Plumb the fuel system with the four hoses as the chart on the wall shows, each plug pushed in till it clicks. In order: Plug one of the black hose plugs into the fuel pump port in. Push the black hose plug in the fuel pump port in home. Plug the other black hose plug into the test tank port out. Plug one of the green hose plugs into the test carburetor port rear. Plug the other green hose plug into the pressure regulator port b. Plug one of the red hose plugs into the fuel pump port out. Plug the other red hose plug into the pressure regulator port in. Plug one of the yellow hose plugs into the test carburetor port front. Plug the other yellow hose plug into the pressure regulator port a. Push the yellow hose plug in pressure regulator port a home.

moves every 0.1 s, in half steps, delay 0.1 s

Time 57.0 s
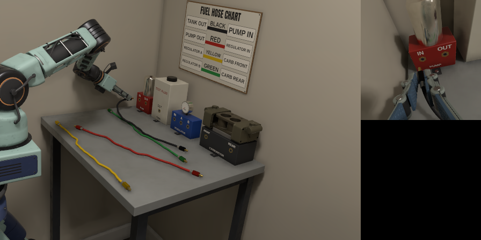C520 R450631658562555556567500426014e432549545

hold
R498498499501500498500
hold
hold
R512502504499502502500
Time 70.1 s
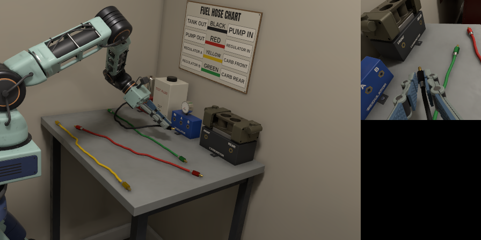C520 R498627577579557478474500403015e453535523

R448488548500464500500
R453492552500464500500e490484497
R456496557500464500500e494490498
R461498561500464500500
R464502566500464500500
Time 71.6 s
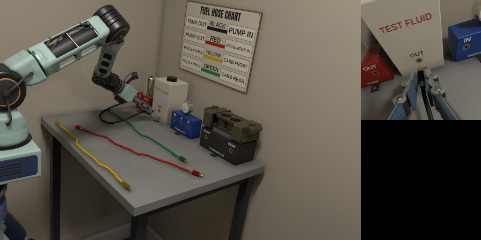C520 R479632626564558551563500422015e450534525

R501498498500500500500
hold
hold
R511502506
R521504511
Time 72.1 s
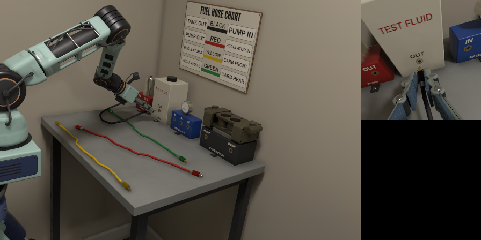C520 R479632626563558552563500423015e451534524

R521504511499498502500
R517502511
R514498511
R513498513
R514498511
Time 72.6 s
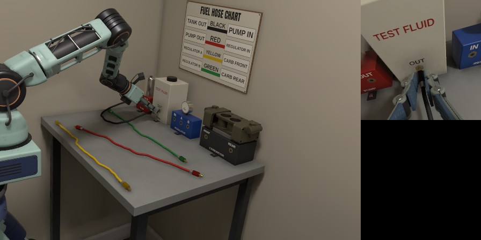C520 R484632629562559552564500423015e452537525

R517498513503500500500
R516498512511500506500
R518496509519500512500
R520494510523500515500
R523494513523502515500
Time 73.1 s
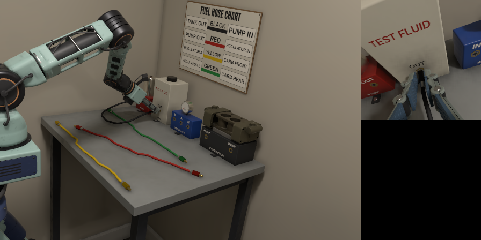C520 R485632630558559556564511424015e455537522

R523496513523502513500
R521498511520500510500
R519496512515500507500
R517496511509502502500
R511496509
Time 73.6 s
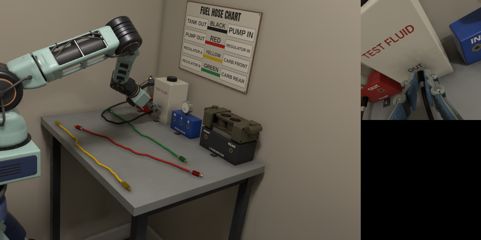C520 R487633630550557565561530427015e462540515

R505498504504502498500
R502498501
R501500498
hold
hold
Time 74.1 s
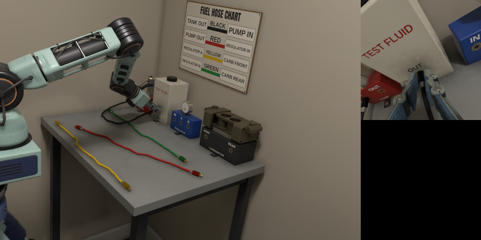C520 R487633630551555566561531427015e463541514

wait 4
R500498497500502500517
hold
hold
R500500500
hold
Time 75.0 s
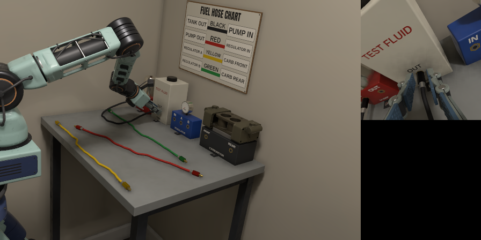C520 R487632630552555565560531426032e463541514

hold
R494492495498500496500
R483478487490502490500
R478466473484506485500
R479460459481514483500e460450512
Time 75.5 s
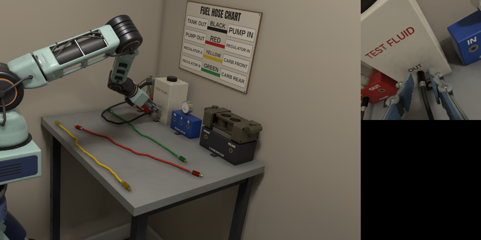C520 R486630628554555563561526425032e461538515

R495466444481524485500
R513478437486532492500
R526488434490536497500
R531494433491538498500
R534496433494540498500
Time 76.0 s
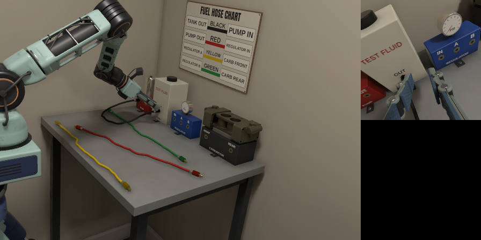C520 R486623614571557541544510411032e453528517

R531496433494540498500
R531496433493538500500
R531498433493538500500
R534500430496540499500
R532502429496538499500
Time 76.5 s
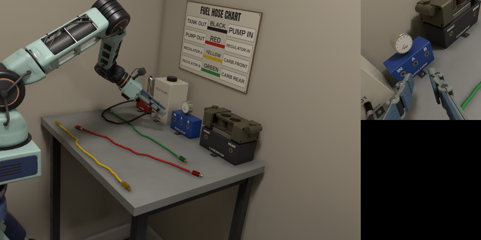C520 R494621595581558511510504401032e451527519

R533502427496538499500e513514500
R533504427496538499500
R533508427497538500500
R533510427499538502500
R533510427499538502500
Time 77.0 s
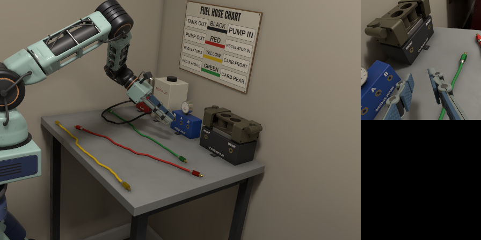C520 R503622575580557480475501403032e454530518

R534510426499538502500
R533512424500538500500
R532514426500538500500e524526488
R531518433500538500500
R527522442499536502500
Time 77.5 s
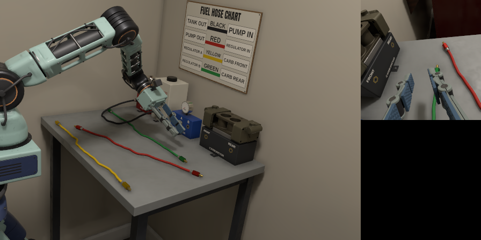C520 R512625554567558453442500418032e459535515

R516526459500530500500
R506530482500524500500
R501524496500516500500
hold
hold
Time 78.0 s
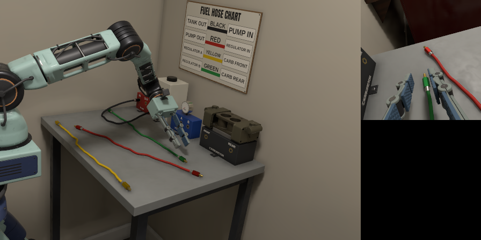C520 R516632546552558437423500436032e463544517

hold
hold
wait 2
R500500503
hold
hold
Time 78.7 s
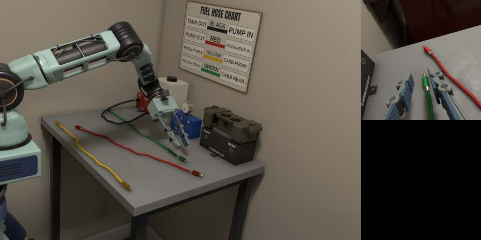C520 R516632546552558437423500436032e463544517

hold
R503522490
R506546482
R505550486
R501540496
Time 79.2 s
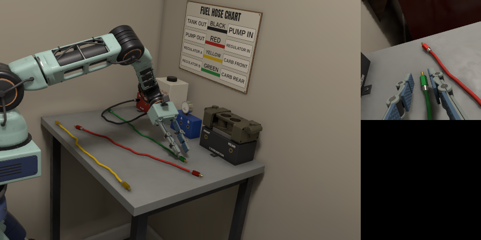C520 R517638543552558437423500436032e464547517

R500524500
hold
hold
hold
R500500500500502500468
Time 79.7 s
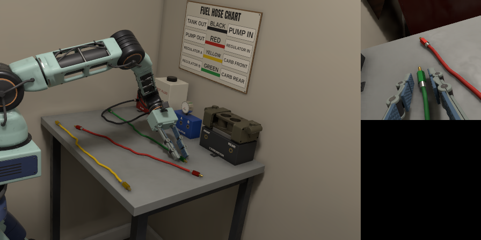C520 R517643543552558437423500436032e465550518

hold
hold
hold
hold
hold
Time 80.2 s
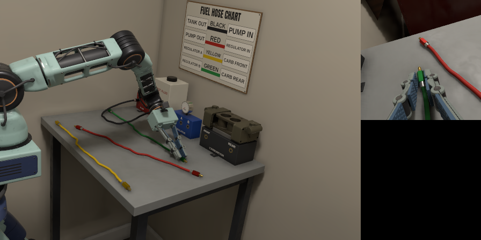C520 R517643543551558437422500437015e465550518

R502486497500498500500
R509460489500494500500
R524448473500486500500e510448455
R545452449500478500500
R561470431500472500500
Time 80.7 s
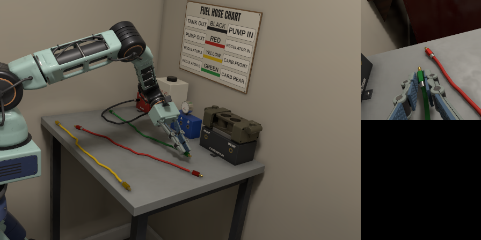C520 R520635539556558441428500431015e465543513

R568484424500468500500
R568496421500466500500
R569498420500464500500
R568496421500462500500e501458407
R566496427500464500500
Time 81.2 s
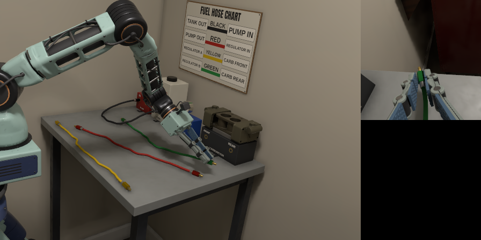C520 R539631517572558462453500412015e467528490

R563498435500462500500
R555496444500462500500
R547496455500462500500
R542496469500462500500
R533496483500462500500
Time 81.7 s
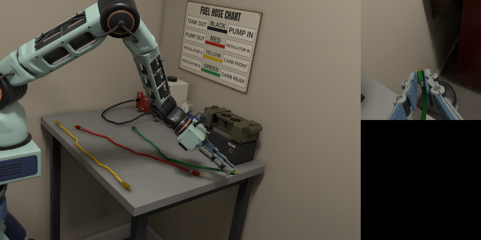C520 R554631502581558489487500401015e466520468

R526496495500462500500
R517496508500464500500
R509496522500464500500
R502496534501462498500
R497496543501462498500
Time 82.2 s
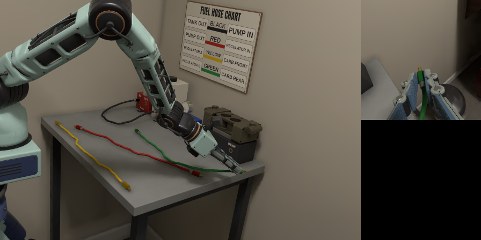C520 R559630504579559517522499402015e464520454

R494496551503462500500
R492498560502462501500
R487500566500466500500
R482504572501472498500
R480504575501478498500
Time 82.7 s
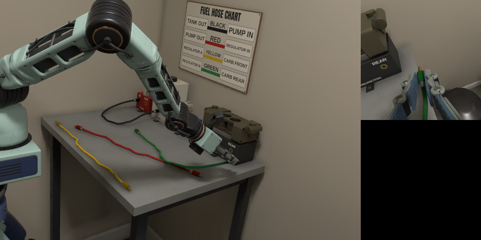C520 R557630519569559543553500415015e465525444

R480506573500484500500
R480508565500490500500
R482508557500492500500
R488504539
R495502516502498501500
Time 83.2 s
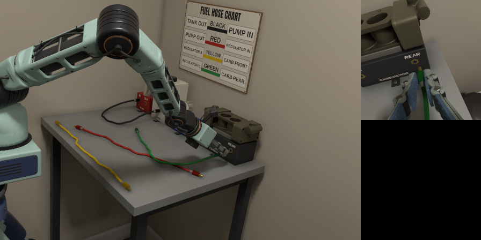C520 R552632537563559551563500422015e469529450

hold
hold
hold
R507500508
R513502513498498499500
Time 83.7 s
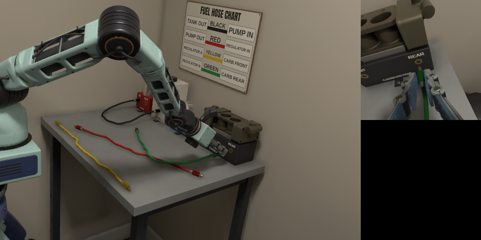C520 R552632538563558551563500422015e470529451

R516502512
R514500511
R514500511
R513500513
R514498511
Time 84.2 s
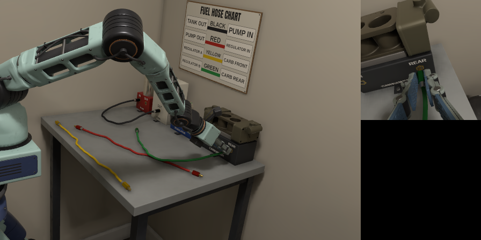C520 R556632541562559552564500423015e471531454

R515496514500502497500
R513498515492502491500
R512496514484500485500
R513496515482498481500
R515498517480498480500e493486565
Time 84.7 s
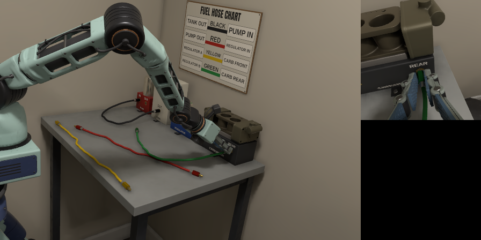C520 R557632543566560545563489423015e471528463

R515498519482500481500e493490565
R517496518483500482500e493496555
R513496515490498487500e497502530
R513496513497498490500e500504513
R508498509
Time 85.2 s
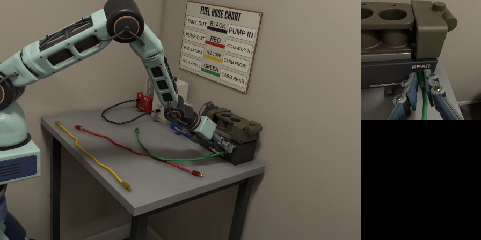C520 R557632544573558536560470426015e468524477

R503498502501498496500
R500498500
R498500499
hold
hold
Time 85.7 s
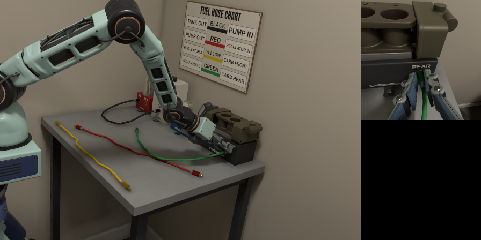C520 R557632544574556537560469427015e468524477

hold
R497500498
hold
R495500496
hold
hold
R495500496500500500517
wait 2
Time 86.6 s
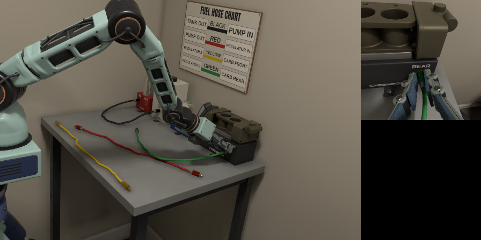C520 R557633544574555538560469427015e468525476

hold
hold
hold
R495492496503500502500
R486478489510498507500
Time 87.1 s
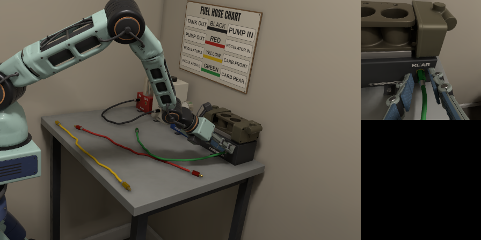C520 R556632543574555538560469427032e468524476

R471466485516496512500
R456460489521492516500
R438464505521482516500
R424474527513474513500
R416486547508470509500
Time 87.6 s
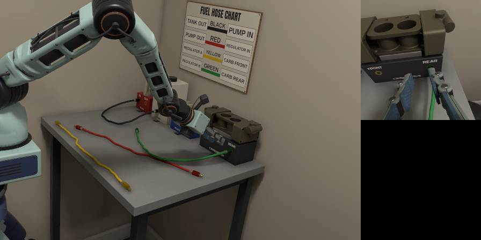C520 R544623542563557553570488429032e465520459

R413492557507466508500
R415494555505466506500
R415496555504466505500
R415498555504468505500
R416500554504468505500
